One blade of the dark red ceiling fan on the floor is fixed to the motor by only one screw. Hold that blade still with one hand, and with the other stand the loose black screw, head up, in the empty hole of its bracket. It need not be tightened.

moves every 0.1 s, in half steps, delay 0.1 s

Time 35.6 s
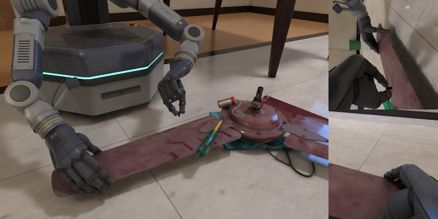C531 R465595339557581513540486409096t515484622i520605624m505603626r487603621l472611598e410514416 L512579378531575442585506553000t515464625i516443626m506456569r490459561l478460556e462507455

L549494486498462499500
L547494487500462500500e486480466
L546494489501462498500
L546496489501462498500
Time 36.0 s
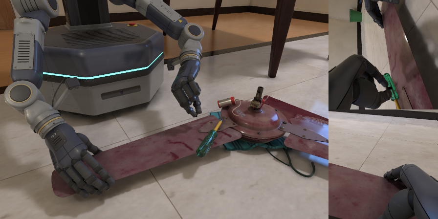C531 R465595339557581513540486409096t515484622i520605624m505603626r487603621l472611598e410514416 L524577375547575453566506575000t515464625i516443626m506456569r490459561l478460556e460504448

Ri500495502m500496500r501496501 L543498492500462500500
L538496492500462500500
L536496496500462500500
L534498497500464500500
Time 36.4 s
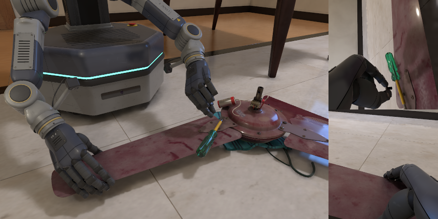C531 R465595339557581513540486409096t515484622i520605624m504602625r488603621l472611598e410514416 L534577374558575468542506591000t515464625i516443626m506456569r490459561l478460556e458500441

L535500500499462497500e495480470
L532500501499462497500
L530500502500462500500
L527500503500462500500
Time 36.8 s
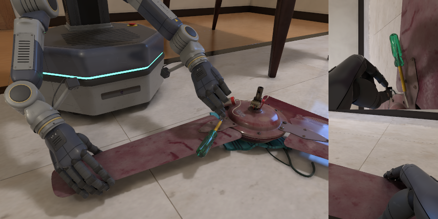C531 R465595339557581513540486409096t515484622i520605624m504602625r488603621l472611598e410514416 L541577375565575486514506599000t515464625i516443626m506456569r490459561l478460556e457496435

L526500505500462500500
L528500505498464499500
L524506504499466497500
L514516504501468498500e545570589
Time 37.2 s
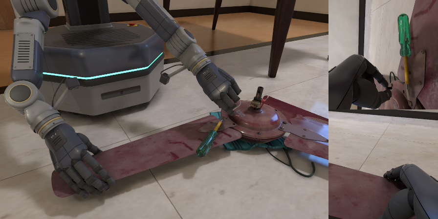C531 R465595339557581513540486409096t515484622i520605624m504602625r488603621l472611598e410514416 L548577377567574505486506599000t515464625i516443626m506456569r490459561l478460556e458496435

L504524502502474501500e550548560
L504524502500480500500
L501516503499490497500
hold
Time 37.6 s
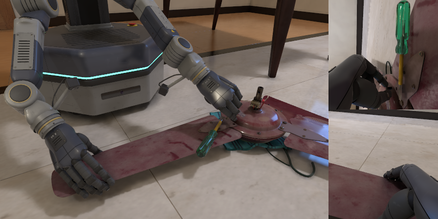C531 R465595339557581513540486409096t515484622i520605624m504602625r488603621l472611598e410513416 L549583377564574517468505595000t515464625i516443626m506456569r490459561l478460556e467507448

hold
hold
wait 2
L506502500
L512508503
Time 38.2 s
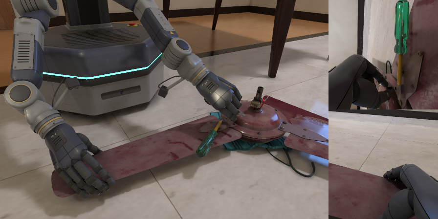C531 R465595339557581513540486409096t515484622i520605624m504602625r488603621l472611598e410513416 L549583377565574517468506595000t515464625i516443626m506456569r490459561l478460556e469507449

L512510503
L506510500
Rt499512504r500496501 L504506502
hold
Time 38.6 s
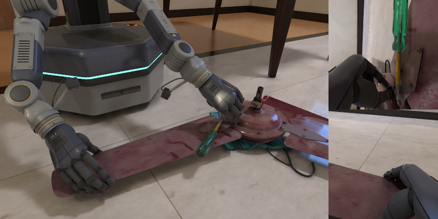C531 R465595339557581513540486409096t515484622i520605624m504602625r488603621l472611598e410513416 L551585377565574517468506595000t515464625i516443626m506456569r490459561l478460556e471508449

L500498500499500502500
hold
hold
L498500499
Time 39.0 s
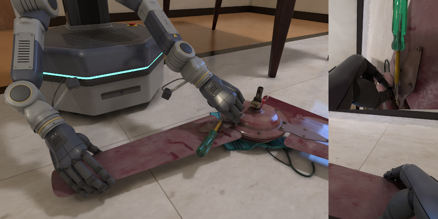C531 R465595339557581513540486409096t514484622i520605624m504602625r487603621l472611598e410513416 L551585378565574517468506595000t515464625i516443626m506456569r490459561l478460556e472508448

L498502499
L500502500
L500502500
hold
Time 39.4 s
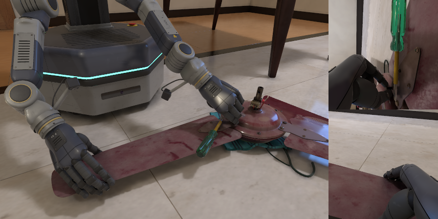C531 R465595339557581513540486409096t514484622i520605624m504602625r487603621l472611598e410513416 L551586378565574517468506595000t515464625i516443626m506456569r490459561l478460556e472508448

hold
hold
L502500501t501494498i500505498m500500499r500499499l501500499
Li500506498r500499498
Lm500500498
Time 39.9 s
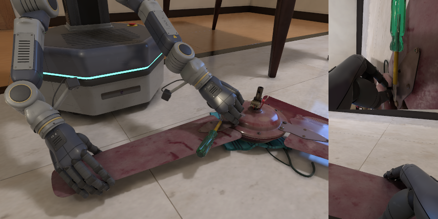C531 R465595339557581513540486409096t514484622i520605624m504602625r487603621l472611598e410513416 L551586377565574517468506595000t515464625i516443626m506456568r490459561l478460555e472508448

Rt501512504r500496501 Li501506498l500499499
L499500502
hold
L500500500
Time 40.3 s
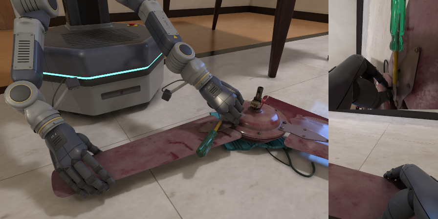C531 R465595339557581513540486409096t515484621i520605624m504602625r487603621l472611598e410513416 L551586378565574517468506595000t516464624i516443625m506456567r490458560l479459554e472508448

hold
hold
hold
L498498499
hold
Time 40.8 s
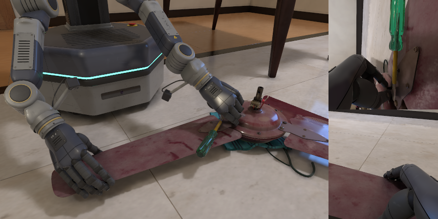C531 R465595339557581513540486409096t515484622i520605624m504602625r487603621l472611598e410513416 L551586378565574517468506595000t516464624i516443625m506456567r490458560l479459554e473508448

L498500499
hold
hold
hold
